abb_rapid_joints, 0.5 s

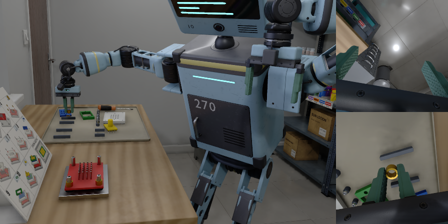R joints 95 106 -86 79 -83 79 -74, 249 -744 71, -1 0 -100, 73 -69 -1, 19. L joints 10 128 43 122 -45 89 -129, 331 277 338, 0 0 -100, 0 100 0, 110. Torso joints 442. Base. Camera 1110 562 491, -76 -60 -26, -63 77 5
T_ROB_R: MoveAbsJ [95.0,105.5,-85.9,79.1,-83.1,78.9,-73.6], vmax, fine, tool0;
T_ROB_R: g_MoveTo 18.8;
T_ROB_L: MoveAbsJ [10.3,128.0,42.7,122.4,-45.2,89.3,-129.2], vmax, fine, tool0;
T_ROB_L: g_MoveTo 110.0;
Set_torso [441.7];
Set_base [0.0,0.0,0.0];

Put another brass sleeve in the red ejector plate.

T_ROB_R: MoveAbsJ [93.7,102.1,-78.7,95.9,-86.7,83.2,-52.8], vmax, fine, tool0;
T_ROB_R: g_MoveTo 11.0;
T_ROB_L: MoveAbsJ [10.4,128.0,42.8,122.4,-45.1,89.4,-129.2], vmax, fine, tool0;
Set_base [0.0,0.2,0.0];
